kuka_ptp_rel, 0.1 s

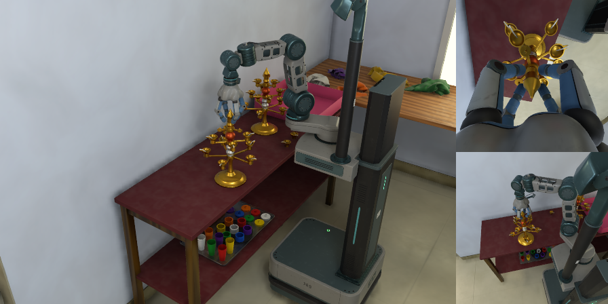R joints -18 -41 4 96 1 80 -92, 393 347 326, 0 0 -100, -87 50 0, 40, tips 0 -30 157, 30 0 158, 0 30 158, -30 0 158. Torso joints 593. Base. Camera -701 1896 1273, 50 -70 -51, -81 -58 0

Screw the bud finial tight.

PTP_REL {A1 1.19, A2 -1.63, A3 0.49, A4 -0.58, A5 0.06, A6 0.07, A7 -11.55}
GRIP(32.3)
SET_thumb({thumb_x 0.0, thumb_y 2.1, thumb_z 0.0})
SET_index({index_x -2.2, index_y 0.0, index_z 0.0})
SET_middle({middle_x 0.0, middle_y -1.7, middle_z 0.1})
SET_ring({ring_x 2.2, ring_y 0.0, ring_z 0.0})
